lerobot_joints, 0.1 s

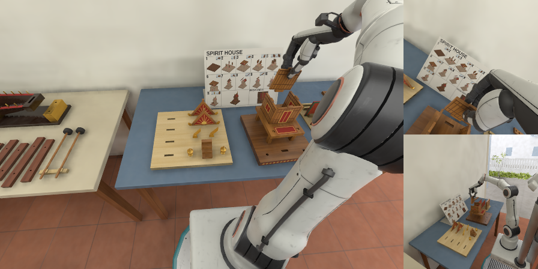R joints 36 9 81 7 79 -67, 591 -239 269, -2 11 -99, 100 7 -1, 3, tips 21 53 176, 33 77 178, 8 78 178, -15 61 79, -31 60 72. Torso joints 354. Base. Head -4 51. Camera 17 150 615, 63 -4 -78, -7 -100 0
{"j1.pos": 36.5, "j2.pos": 8.5, "j3.pos": 81.4, "j4.pos": 7.1, "j5.pos": 79.2, "j6.pos": -66.7, "grip.pos": 2, "thumb_x.pos": 21.1, "thumb_y.pos": 53.2, "thumb_z.pos": 176.3, "index_x.pos": 33.2, "index_y.pos": 77.4, "index_z.pos": 177.9, "middle_x.pos": 8.3, "middle_y.pos": 77.7, "middle_z.pos": 178.0, "ring_x.pos": -14.7, "ring_y.pos": 61.2, "ring_z.pos": 79.5, "little_x.pos": -31.4, "little_y.pos": 59.8, "little_z.pos": 72.3, "t1.pos": 353.8, "forward.pos": 0.0, "left.pos": 0.0, "turn_left.pos": 0.0, "pan.pos": -4.0, "tilt.pos": 50.9}

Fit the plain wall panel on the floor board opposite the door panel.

{"j1.pos": 36.4, "j2.pos": 8.4, "j3.pos": 81.6, "j4.pos": 7.1, "j5.pos": 79.0, "j6.pos": -66.7, "grip.pos": 0, "thumb_x.pos": 22.4, "thumb_y.pos": 66.9, "thumb_z.pos": 172.1, "index_x.pos": 31.9, "index_y.pos": 71.0, "index_z.pos": 175.5, "middle_x.pos": 8.0, "middle_y.pos": 71.0, "middle_z.pos": 175.0, "ring_x.pos": -15.1, "ring_y.pos": 61.7, "ring_z.pos": 79.1, "little_x.pos": -30.7, "little_y.pos": 59.7, "little_z.pos": 72.3, "t1.pos": 353.8, "forward.pos": 0.0, "left.pos": -0.1, "turn_left.pos": 0.0, "pan.pos": -4.0, "tilt.pos": 50.9}
